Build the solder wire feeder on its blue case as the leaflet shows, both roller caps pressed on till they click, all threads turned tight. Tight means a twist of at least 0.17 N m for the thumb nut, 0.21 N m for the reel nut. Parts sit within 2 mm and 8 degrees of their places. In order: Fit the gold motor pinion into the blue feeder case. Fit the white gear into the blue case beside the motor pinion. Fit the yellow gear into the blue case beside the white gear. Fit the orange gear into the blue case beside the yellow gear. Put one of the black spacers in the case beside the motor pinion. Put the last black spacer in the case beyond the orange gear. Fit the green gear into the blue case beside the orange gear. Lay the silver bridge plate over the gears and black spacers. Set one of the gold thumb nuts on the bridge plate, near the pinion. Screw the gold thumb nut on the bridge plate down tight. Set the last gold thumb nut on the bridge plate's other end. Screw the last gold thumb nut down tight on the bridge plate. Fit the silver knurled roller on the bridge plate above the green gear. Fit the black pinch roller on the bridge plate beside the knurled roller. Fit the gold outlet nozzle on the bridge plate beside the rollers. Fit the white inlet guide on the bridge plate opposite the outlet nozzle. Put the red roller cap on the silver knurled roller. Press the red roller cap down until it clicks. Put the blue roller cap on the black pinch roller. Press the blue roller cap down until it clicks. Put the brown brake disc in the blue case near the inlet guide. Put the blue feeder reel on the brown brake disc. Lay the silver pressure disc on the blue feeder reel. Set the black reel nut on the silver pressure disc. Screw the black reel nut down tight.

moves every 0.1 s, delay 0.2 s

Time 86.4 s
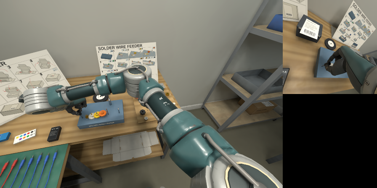C544 R420613334500600500518500598002t517534624i516557626m506545563r490543556l478542551e497559328 E469544

R500506499
R500506499
R500506499
R500505499
R500505499
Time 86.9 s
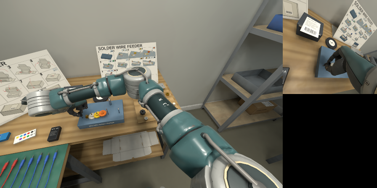C544 R420616334500600500518500598002t517534624i516557625m506545563r490543556l478542551e497561328 E469544

R500505499
R500505499
R500505499
R500506499
R500505499
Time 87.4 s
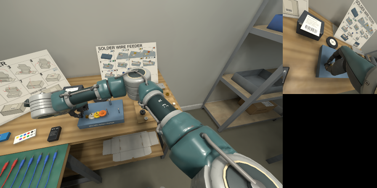C544 R420619334500600500518500598002t517534624i516557625m506545563r490543556l478542551e497563328 E469544

R500504499t500515495
hold
R500501499
hold
hold
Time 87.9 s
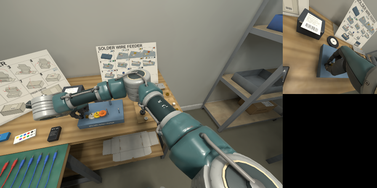C544 R420621334500600500518500598002t516534624i516557625m506545563r490543556l478542551e497564328 E469544

Rt500507498i501492498
Rt501500500i500499500
R500499499t500499500i500501500
Rt500499500i500502500
Rt500499500i500502500
Rt500498500i500503500
Rt499493500i499508500m500499504r500498503l500499503
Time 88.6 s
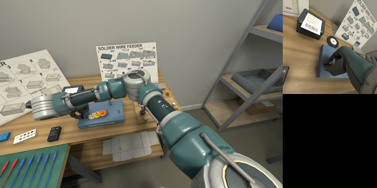C544 R420621334500600500518500598005t516532624i516558626m506545563r490543556l478542551e497564328 E469544

Rt499494500r500499503
Rt499497500m500499508r500498506l501498506
Rm500500505r500499504l501499503
Rt500501500m500501504l500500503
Rm500500502r500500502l500500502
